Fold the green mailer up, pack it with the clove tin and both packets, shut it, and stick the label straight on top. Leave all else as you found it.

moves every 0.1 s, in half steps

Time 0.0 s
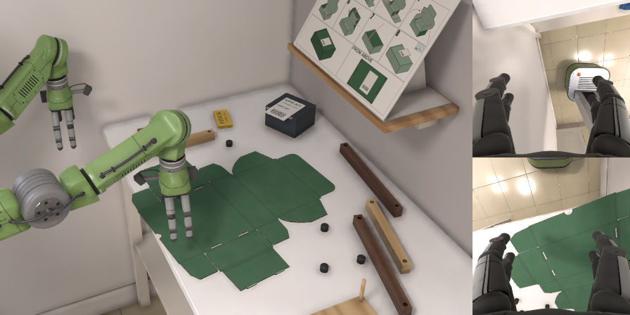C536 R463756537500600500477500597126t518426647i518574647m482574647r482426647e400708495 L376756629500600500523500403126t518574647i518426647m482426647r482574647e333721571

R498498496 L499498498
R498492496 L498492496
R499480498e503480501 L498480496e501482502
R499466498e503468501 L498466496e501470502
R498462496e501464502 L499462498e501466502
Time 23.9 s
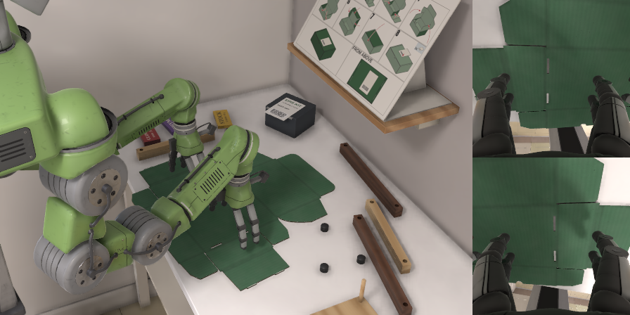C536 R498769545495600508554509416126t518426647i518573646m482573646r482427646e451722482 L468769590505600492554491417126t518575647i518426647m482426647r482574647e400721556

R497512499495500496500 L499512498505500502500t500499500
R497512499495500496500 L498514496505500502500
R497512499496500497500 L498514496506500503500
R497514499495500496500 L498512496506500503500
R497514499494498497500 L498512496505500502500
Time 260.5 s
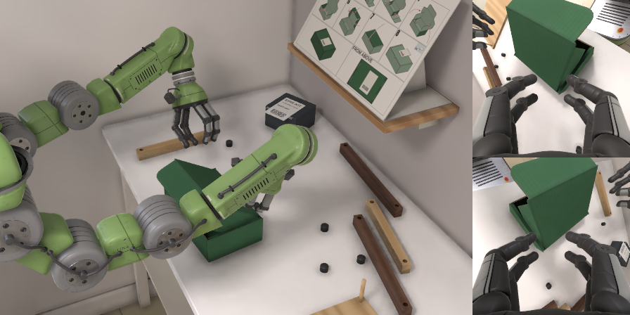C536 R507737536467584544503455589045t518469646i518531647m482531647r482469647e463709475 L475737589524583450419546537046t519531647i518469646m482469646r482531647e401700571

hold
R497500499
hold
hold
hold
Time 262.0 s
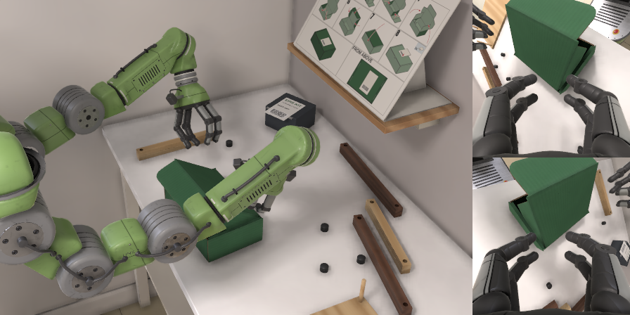C536 R509737536466583544503455589045t518469646i518531647m482531647r482469647e464710474 L477737589524584451419545538046t519531647i518469646m482469646r482531647e404702570

hold
hold
hold
hold
R465486507497524495500i500498500m500498500r500502500e459520495 L527506490509516486500t500499500m500501500r500499500e514512497
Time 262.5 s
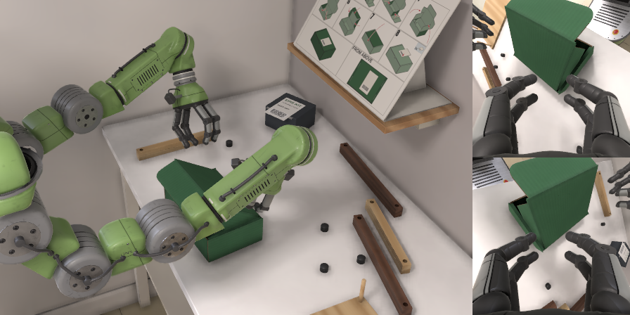C536 R508737536467583544502454589045t518469646i518531647m482531647r482469647e464711474 L476737589524584451419545538046t519531647i518469646m482469646r482531647e404701570

R429468515493550488500i500499500m500499500r500501500e411534486 L551512482516532471500t500495499i500506499m500507499r500493499e527528495
R407460517493562483500 L560512477522540464500t500499500i500501500m500501500r500499500
R407460520493562483500 L561512479522540461500r500501500
R408472524494562485500 L570522474522538464500i500498501
R413486524493562486500 L580540467517532468500
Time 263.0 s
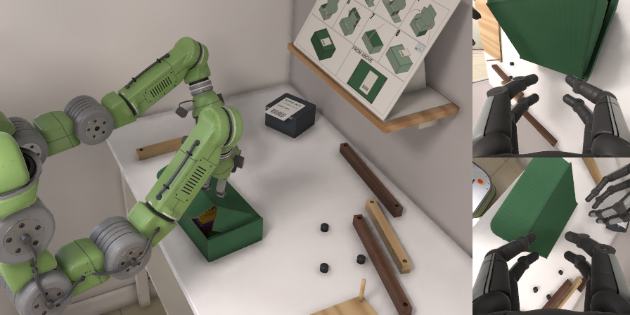C536 R488729542502588548540456580044t518469646i518530647m482530647r482470647e440720472 L492741584532583455451555568043t519530646i518471646m482471646r482529646e411709568

R416500524493562486500 L580558455507520483500
R417506523493562483500 L570570449496506497500
R415514523493562483500 L550574453491500505500
R419522523494558485500 L529574464490500507500
R445536520496542488500 L507566478495498507500
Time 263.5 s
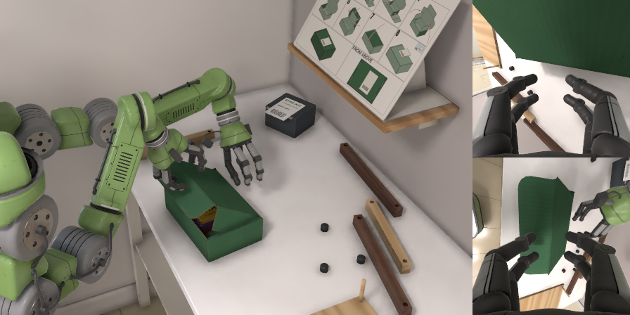C536 R468732547537587531571451551044t518469646i518530647m482530647r482470647e420727474 L507759573530581450459559570044t519530646i518470647m482471646r482530646e421708566

R477546517497522495500 L492556489497498504500
R496534509499508498500e498520508 L490534494
L495512496500500500500
hold
hold
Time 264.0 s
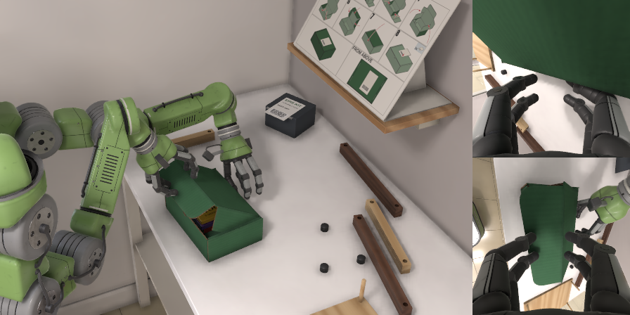C536 R465738550543587526574450544044t518469646i518530647m482530647r482470647e417730475 L507767572529581449458559569044t519530646i518470647m482471646r482530646e421710565

hold
hold
L496498497
L495496498
R498498496
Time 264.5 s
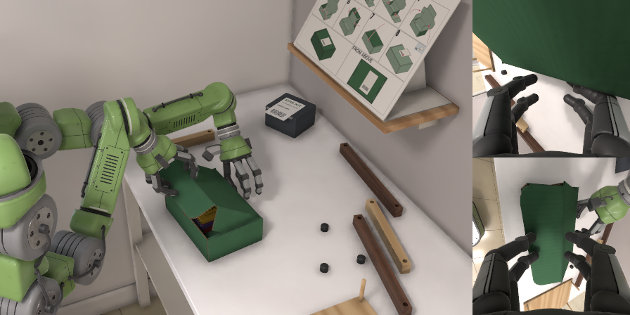C536 R465738550543587526574450544044t518469646i518530647m482530647r482470647e417730475 L506767572529581449458559569044t519530646i518470647m482471646r482530646e421711565

L496496497
R498498496
hold
R501506497
R502518499
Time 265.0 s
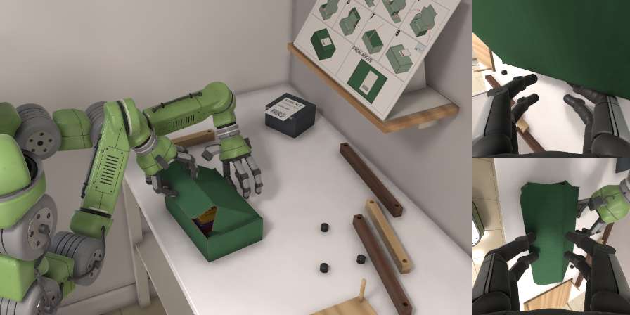C536 R465739550543587526574450544044t518469646i518530647m482530647r482470647e417730475 L506767572529581449458559569044t519530646i518470647m482471646r482530646e421711565

R505526502
R509526504
R514520509r500499500
R519516510501500497500
R524514512
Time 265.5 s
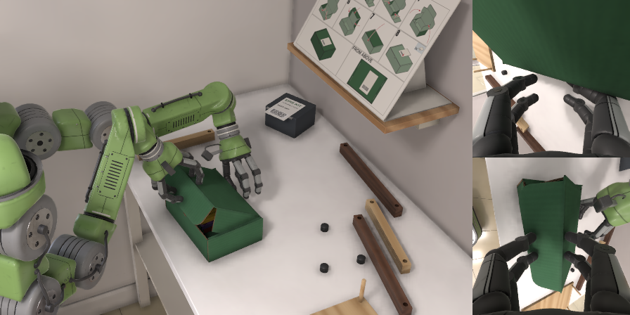C536 R469745552543586526574449544044t518469646i518530647m482530646r482468647e418733475 L506766572529581449458559569044t519530646i518470647m482471646r482530646e421711565

R525510514503500496500
R525508514504500495500
R525504514503500494500r500503499 Lt499500500
R519502510503500494500t500501500i500498500m500498500
R510500506503500496500t500507499i500491498m500491498r500509498
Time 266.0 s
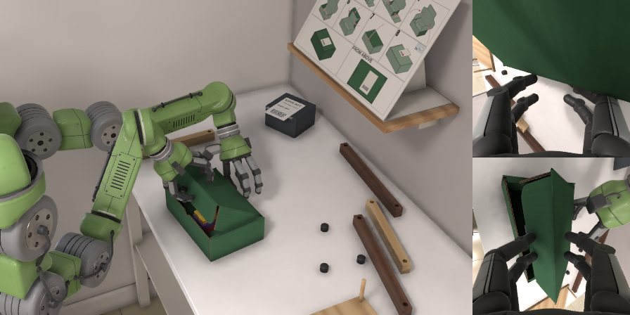C536 R475747556546584528572446543044t518469646i518529647m482529646r482468646e420734477 L506766572529581449458559569044t518530646i518470647m482471646r482530646e421711565

R503500501
Ri500492498m500492498r500508499
Rt500505499i500494499m500494499r500507499
Lt501500500
Ri500496499m500496499r500505499
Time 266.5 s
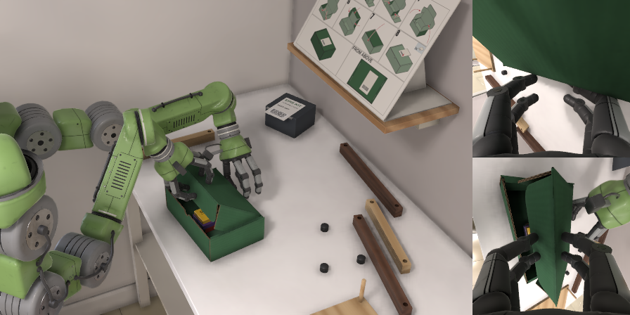C536 R475747556547584528572446543034t518473646i518523645m482523645r482473646e420734477 L506766572529581449458559569044t518530646i518470647m482471646r482530646e421711565

Rt500503500i500498500m500498500r500502500
R498508496t500502500i500499500m500499500r500501500
R495520496500498500500t500501500i500500501m500500501r500500501
R494530494499498503500t500501500i500501500m500501500r500499500
R494534494497498506500t500501500
R492532493494498510500t500501500i500501501m500501501
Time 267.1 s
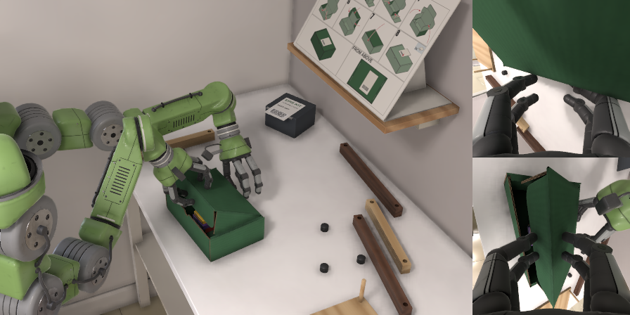C536 R474751555545585528572447544037t518471647i518524646m482525646r482470647e420736475 L506766572529581449458559569044t519530647i518470647m482471646r482530646e421710565

R489528492491500514500i500501501m500501501r500501500
R489522492488500520500m500502501
R492516493483500527500i500501500
R495512496480500531500
R496510497479500534500t500502500i500499500m500499500
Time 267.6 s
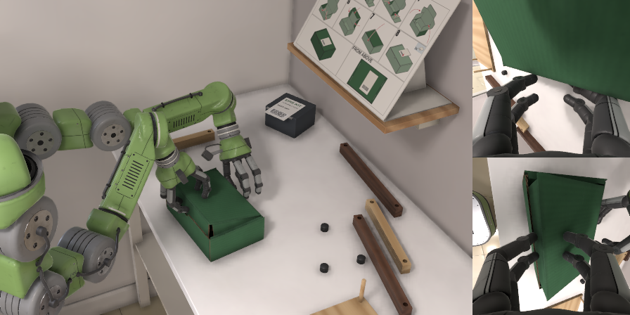C536 R471756553528594518580467550039t518471647i518527646m482527646r482471647e423730479 L506767572529581449458559569044t519530646i518470647m482471646r482530646e421710565

R496512497481500533500
R495514496482500530500t500499500i500502500m500502500
R495516496485500524500t500498500i500503500m500503500r500499500
R497522495491500516500i500503500
R498520496496500509500m500502500 Lt499500501
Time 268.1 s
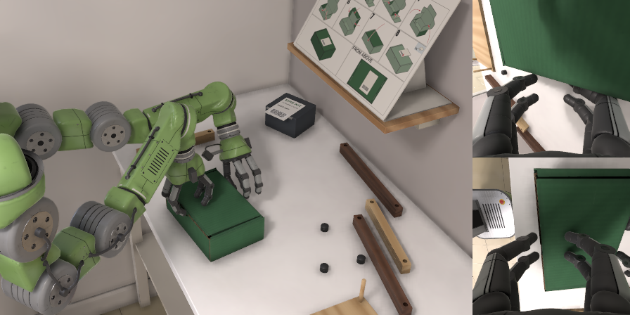C536 R470760553506600504585493553043t518471647i518530646m482530646r482471647e430720486 L506767572529581449458559569044t519530646i518470647m482471646r482530646e421711565

hold
R498506496i500501501
hold
Ri500501501m500500501
R499496498 L504488503500498500500t501500499
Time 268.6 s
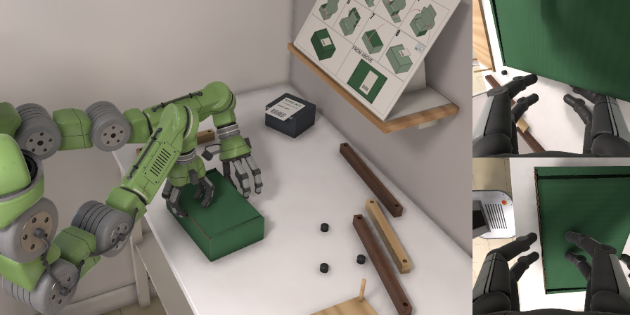C536 R470761553505600504585494552044t518470647i518530646m482531646r482470647e430720486 L506766572529581449458559569044t518530647i518470647m482471646r482530646e421711565

R501476497 L515466510500496500500
R507454487501500497500 L513442529
R517438468506500490500i500499500m500499500 L494426548
R529440448507500487500t500505500i500494500m500494500r500505500 L476428569500496500500t500494500i500506500m500505500r500495500
R538448435e504480460 L468450580501488497500t500489500i500511500m500510500r500489500e496466527
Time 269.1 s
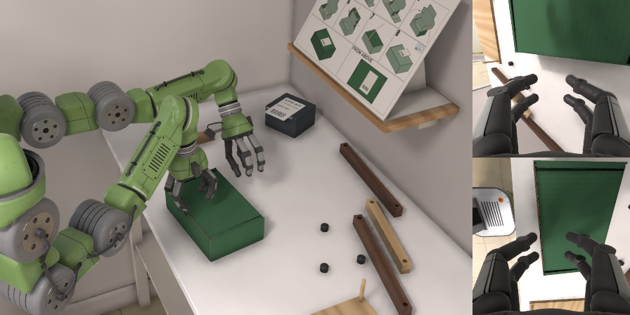C536 R474750547510599506584488552043t518471647i518530647m482530647r482471647e430717482 L507753582530581449456559568042t519529646i518471647m482471646r482529646e423698572

R547462426t500505500i500494500m500494500r500505500 L471476579501476493500t500492498i500512497m500511497r500489497e468518533
R554476419497500504500t500505500i500494500m500494500r500505500 L477496564501462488500t500499500i500501500m500501500r500499500
R559486415497500506500t500505500i500494500m500494500r500505500 L484506551501454486500t500498501i500502501m500502501r500498501
R561484414497502506500t500505500i500494500m500494500r500505500 L486506546501450484500t500493498i500510497m500509498r500491498
R561482411496502505500t500505500i500494500m500494500r500505500 L486504546500448482500t500479492i500529487m500528488r500471488
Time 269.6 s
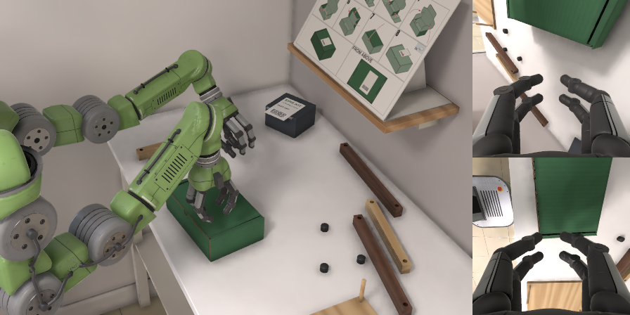C536 R488744527507600506585491552025t518480647i518521647m482520647r482479647e434712472 L502751600552577464442564551023t519520646i518481646m482480646r482520646e410713574

R559480410494500506500t500505500i500494500m500494500r500505500 L482504552500448482500t500499500i500500501m500501500r500499500
R559480410494500506500t500505500i500494500m500494500r500505500 L483506557500448482500i500491504
R560480412496500505500t500505500i500494500m500494500r500505500 L483506561501448484500
R561482414496502505500t500505500i500494500m500494500r500505500e540482481 L484508560501448484500
R560482412496502505500t500505500i500494500m500494500r500505500 L486506559502448483500
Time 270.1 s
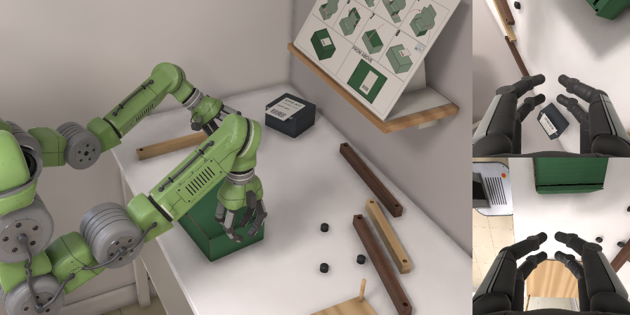C536 R504739504502600502585497552009t518487647i518512647m482512647r482486647e442705465 L499752617573568494435573522021t519518646i518482647m482482646r482518646e398729569

R549484426496500505500t500505500i500494500m500494500r500505500 L486508559501448484500m500499501r500501501
R524488460t500505500i500494500m500494500r500505500 L486504559501448484500
R503496489t500505500i500495499r500505500 L486504559502448483500
Rt500504500r500505500 L486506559502448483500
Rt500503498i500493497m500494497r500505498 L487508561501446484500
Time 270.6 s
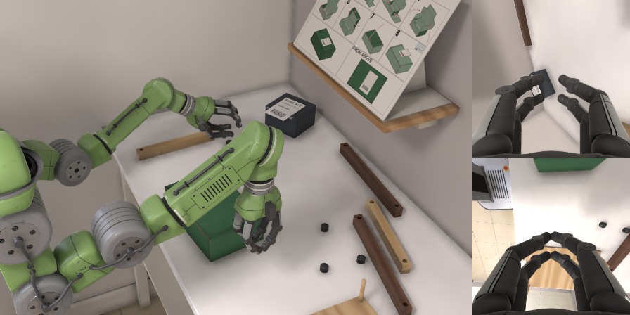C536 R510737495500600500585500552000t518494647i518507647m482506648r482492647e446702462 L496754634577556529443582493022t519519646i518481647m482481647r482519647e393737563

Rt500505498i500492497m500493497r500506497 L487508561501446484500
R499500498r500506497 L489508560501448484500
L491508559502448483500
L491506559502446483500
L491506559501446484500
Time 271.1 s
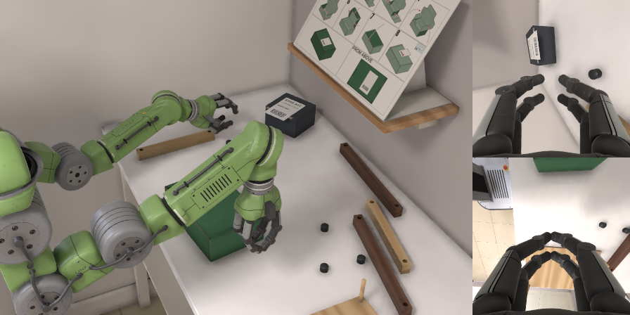C536 R510737495500600500585500552000t518494647i518506647m482505647r482493647e446702462 L493756651563546563464589471022t519519646i518481647m482481647r482519647e395738562

Rt500504498i500493497r500505498 L491504548501456488500
L495502525502476495500
Rt500503498
Ri500494497 L498498496
Rm500495497
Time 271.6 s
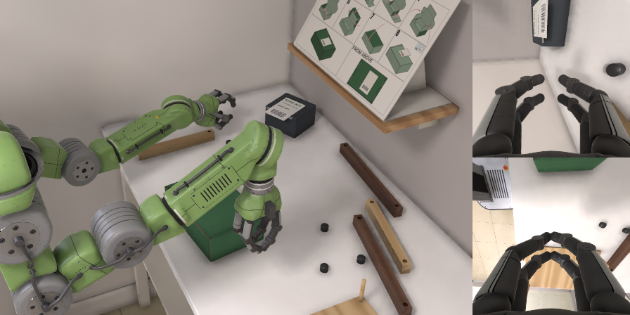C536 R510737495500600500585500552000t518493647i518506647m482505647r482493647e446702462 L491757658551542575476591465022t519519646i518481647m482481647r482519647e399735563

B503500497
B511502487
Rr500504498 B523504475
Rt500503498m500495498 L505504502500500500500 B531504466
B532504466
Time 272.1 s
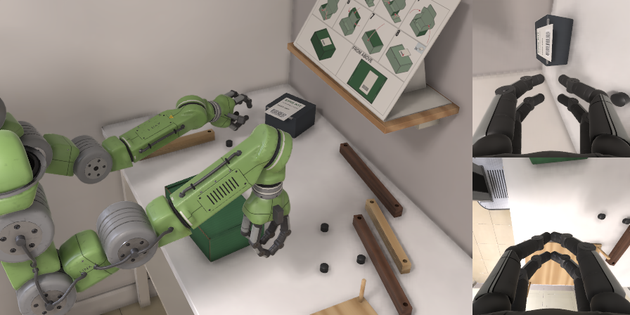C536 R517736490500600500588500547000t518493647i518506647m482505646r482492646e451702463 L508756655556542571474591467022t519519646i518481647m482481647r482519647e411735566

Ri500495498 B524503475
B511502489
hold
hold
Rt500503499i500496498
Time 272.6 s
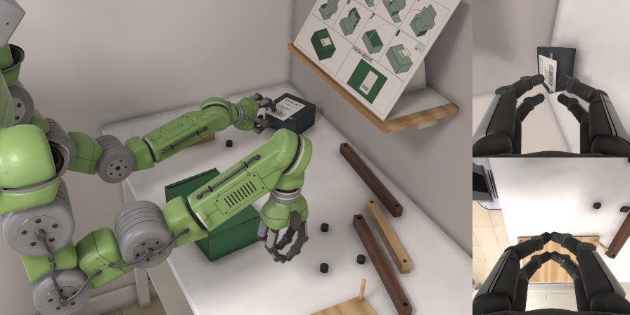C536 R522736487500600500590500543000t518493646i518506647m482505646r482492646e454702462 L521756652559542569472591468022t519519646i518481647m482481647r482519647e419736567

hold
Rm500496498
hold
hold
Rt500502498r500503498
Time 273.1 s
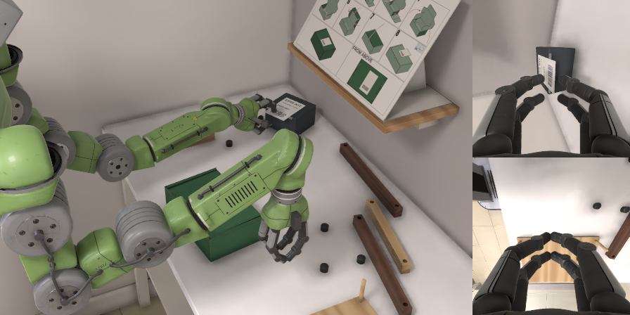C536 R524737488500600500590501543000t518493646i518506647m482505646r482493646e455702462 L522758652559543569472590468022t519519646i518481647m482481647r482519647e419735567

hold
Li500501500m500501500r500499500
L508508507t500499500
L522522520t500500501
L527524529t500499500i500503499m500504499r500496499
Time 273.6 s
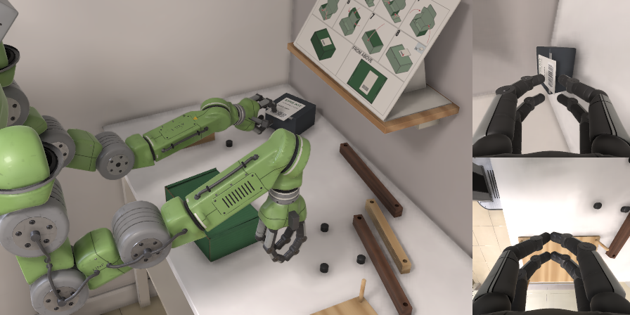C536 R523737488500600500590500543000t518492646i518505646m482505646r482492646e455702462 L523759654559542569472591468021t519518646i518482647m482482647r482518647e421733569

L523522526t500494498i500510497m500510497r500490497
L518512522t500499500i500501500m500501500r500499500
L516506521
L510500515
hold
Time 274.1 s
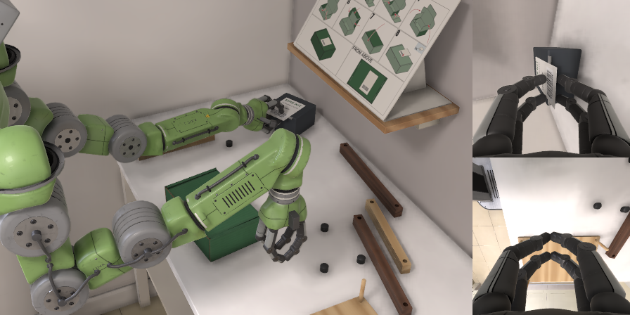C536 R523737488500600500590500543000t518492646i518505646m482505646r482492646e455702462 L529762660559542569472591468017t519517647i518484646m482484646r482516646e428725574

hold
Lt500499500m500501500r500499500
Lt500495500i500504500m500505500r500495500
hold
Lt500495500i500505500m500505500r500495500
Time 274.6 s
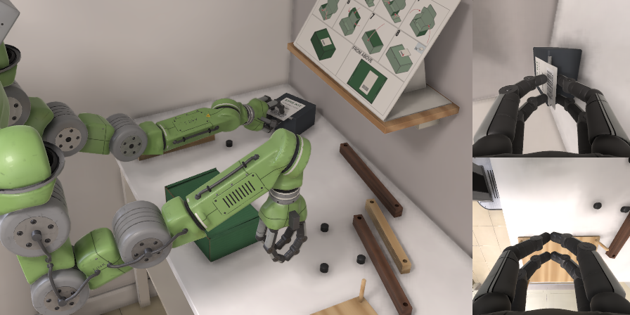C536 R523737488500600500590500543000t518492646i518505646m482505646r482492646e455702462 L529763660559542569472591468010t519513647i518487646m482488647r482512647e428725574

Lt500495500i500505500m500505500r500495500
Lt500495500i500505500m500505500r500495500
Lt500495500i500505500m500505500r500495500
Ri500497498 Lt500495500i500505500m500505500r500495500
Lt500498500i500503500m500501500r500498500
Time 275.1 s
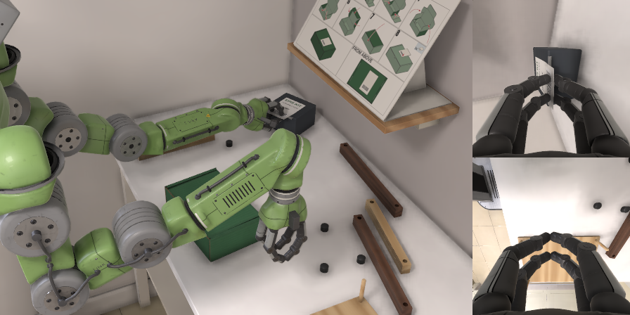C536 R523737488500600500590500543000t518492646i518505646m482505646r482492646e455702462 L529762660559542569472591468000t519507647i518492647m482492648r482507647e428725574

Lt500495497i500508496m500509496r500492496
Lt500490494i500515492m500516492r500485492
Lt500486492i500519489m500520489r500481489
Li500518490r500482490
Lt500488494
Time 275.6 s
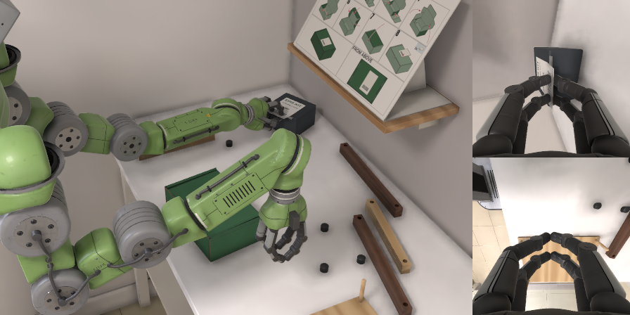C536 R523737488500600500590500543000t518493645i518506646m482505646r482492646e455702462 L529762661559542569472591468000t519505646i518493646m482494646r482505646e428725574

L496500497r500483491
hold
L496500497500502500500i500517491
hold
hold
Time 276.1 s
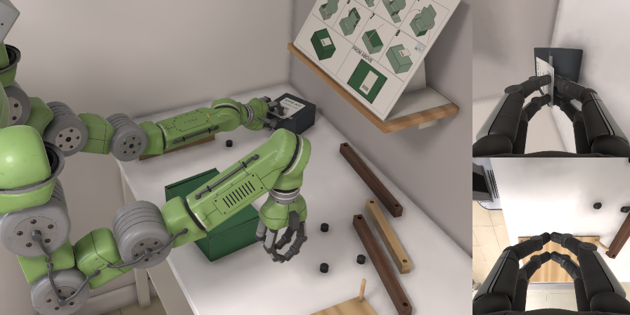C536 R523737488500600500590500543000t518493645i518506646m482505646r482492646e455702462 L529762661560542569473591469000t519505646i518493646m482494646r482505646e428725575

L495498496
L490490490
L483480482
L473466471498500501500
L471452468496500502500
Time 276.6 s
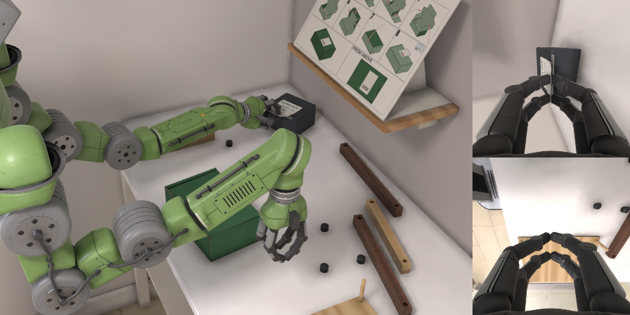C536 R523737488500600500590500543000t518493645i518506646m482505646r482492646e455702462 L526758657559543568472590468000t519505645i518493646m482494646r482505645e424729572

Rm500497498 L471448466496500505500
L467452463492500506500
L456452451490500507500
L447448438490500510500
Rr500503499 L438448431488498511500
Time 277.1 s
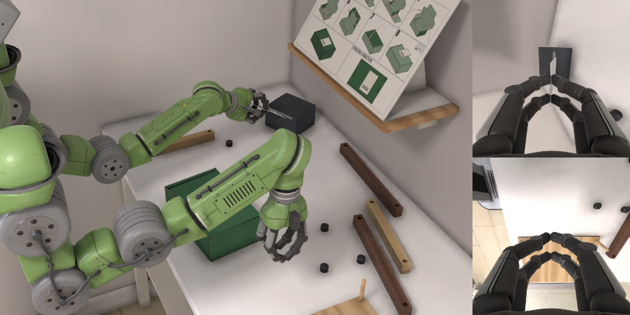C536 R523737488500600500590500543000t518493645i518506646m482505646r482492646e455702462 L515746644556552564466585461000t519505645i518493646m482494646r482505645e417735565

Rt500496501i500503501m500503501r500497501 L440450434488498511500
Rt500499501i500502501m500502501r500500501 L461468457
Ri500501501m500501501
Rm500499500r500502500
Rt500502500i500499500r500503500
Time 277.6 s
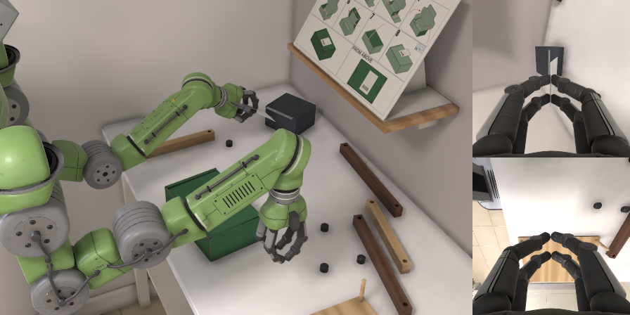C536 R523737488500600500590500543000t518492646i518507647m482507647r482492647e455702462 L508741637554557562462582457000t519505645i518493646m482494646r482505645e413736561

Rt500499499i500499499m500500499r500500499
Rt500511494i500482490m500483491r500517491
Rt500522486i500467477m500467478r500532478 L496494497
Rt500529480i500460467m500459467r500540468 L499496498
Rt500523486i500468477m500467476r500533477
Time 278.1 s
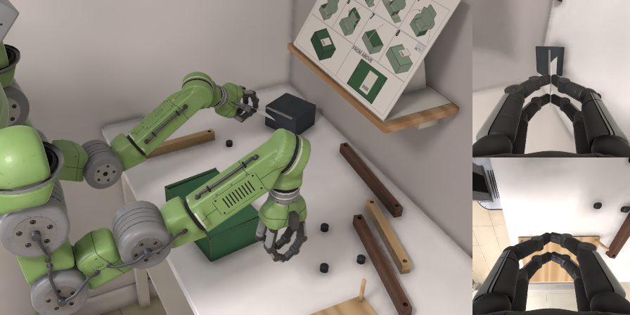C536 R523737488500600500590500543000t518494644i518504644m482504645r482495645e455702462 L508741637554557562463582457000t519505645i518493646m482494646r482505645e414736561

Rt500515491i500476485m500476484r500524485
Rt500508495i500485491m500485491r500515491
Rt500501499i500495498m500495497r500505497
Rt500497501i500502501m500501500r500499500 B496500503
Rt500498500m500501500r500499500 B484501511
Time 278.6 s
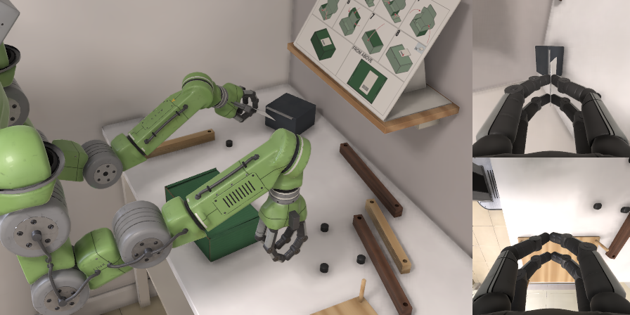C536 R522737488500600500590500543000t518491645i518505645m482506645r482493645e455702462 L507741637553557563463582457000t519505645i518493646m482494646r482505645e413736561

Ri500501500 B467501523
Rt500505497i500493496m500492496r500508496 B454502531
Rt500518491i500476484m500476484r500524485 Li500518490m500520489r500484492 B450502534
Rt500527482i500464470m500464470r500536471 B455502530
Rt500521487i500471478m500471478r500530478 B469501521
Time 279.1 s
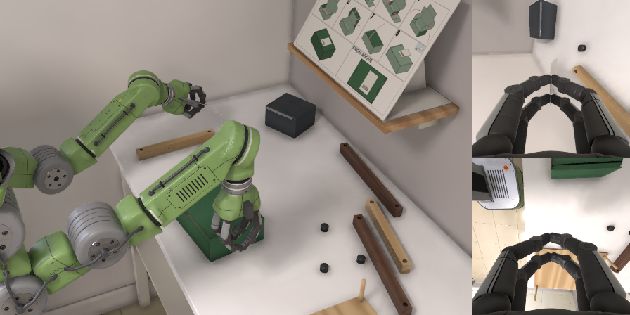C536 R498735493501600500585499552000t518494643i518503643m482504643r482495643e437702462 L467739640547556568468583453000t519505645i518493646m482494646r482505645e386736556

Rt500514492i500479487m500480487r500521487
Rt500506496i500488494m500489494r500511494
Rt500499499i500498499m500498499r500501499
Rt500496501i500504502m500504502r500496502
Rt500497501m500504501r500496501
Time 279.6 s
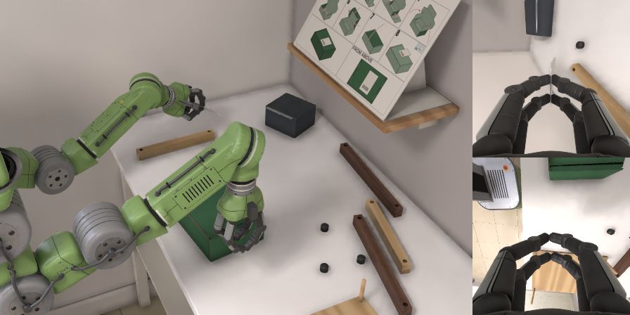C536 R501738495499600500585501553000t518490644i518505644m482507644r482492644e435702462 L470743642546558568467582453000t519505645i518493646m482494646r482505645e383736555

hold
Rt500512494i500483490m500483490r500517490
Rt500524486i500467476m500467477r500533478
Rt500527482i500464470m500464471r500536472
Rt500519489i500473481m500473481r500527482
